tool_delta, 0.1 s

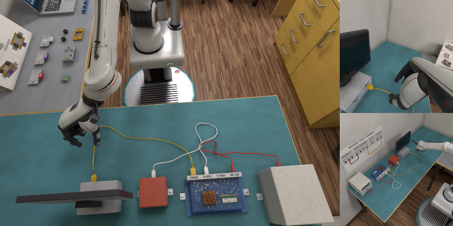R -339 685 216, 2 93 -36, -100 0 -6, 26, tips 21 34 177, 22 99 178, 9 62 106, -14 57 93, -30 55 85. Base. Camera 841, -4 90 44, 100 4 0

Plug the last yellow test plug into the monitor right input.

R493500465500499500501t500500500i499500500m500500500r500501500l500500499 B500500500
